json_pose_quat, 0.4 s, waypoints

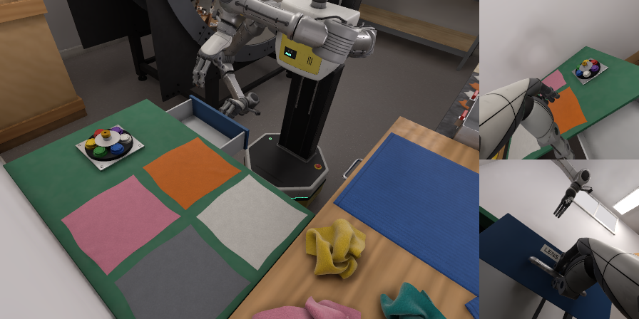R 438 -174 726, 91 -1 -42, 42 -1 91, 0, tips 17 40 132, 25 54 134, 5 53 133, -11 47 60. L 624 -72 1075, 0 0 -100, -100 0 0, 104, tips 9 10 133, 25 -112 135, 7 -113 135, -11 -113 131. Base. Camera 1260 582 1593, -55 -43 -71, -65 75 6
{"right": {"position": [0.438, -0.174, 0.726], "rotation": [0.381, 0.600, 0.593, 0.379], "gripper": 0.000, "thumb": [0.017, 0.040, 0.132], "index": [0.025, 0.054, 0.134], "middle": [0.005, 0.053, 0.133], "ring": [-0.011, 0.047, 0.060]}, "left": {"position": [0.624, -0.072, 1.075], "rotation": [0.000, 0.707, -0.707, -0.002], "gripper": 0.104, "thumb": [0.009, 0.010, 0.133], "index": [0.025, -0.112, 0.135], "middle": [0.007, -0.113, 0.135], "ring": [-0.011, -0.113, 0.131]}, "base": [0.000, 0.000, 0.000]}

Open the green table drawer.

{"right": {"position": [0.425, -0.173, 0.728], "rotation": [0.380, 0.601, 0.593, 0.379], "thumb": [0.008, 0.066, 0.121], "index": [0.024, 0.048, 0.131], "middle": [0.005, 0.041, 0.126], "ring": [-0.011, 0.046, 0.060]}, "left": {"position": [0.623, -0.072, 1.075]}}
